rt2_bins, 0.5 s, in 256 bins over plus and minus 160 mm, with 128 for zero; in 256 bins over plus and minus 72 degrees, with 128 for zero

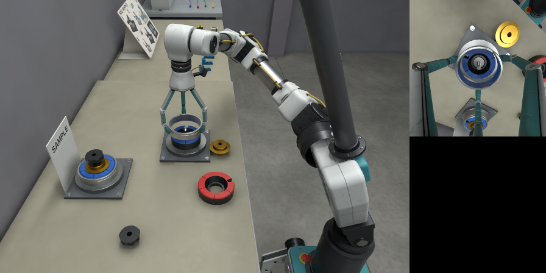R 569 -217 96, 0 0 -100, -9 100 0, 109, tips 0 -59 199, 55 33 199, -50 31 200. Base. Camera 484 613 693, 2 -79 -62, -100 -2 0

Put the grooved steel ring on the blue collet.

0 128 128 109 128 128 128 117 128 129 127 126 127 127 129 128 128 128 128 128
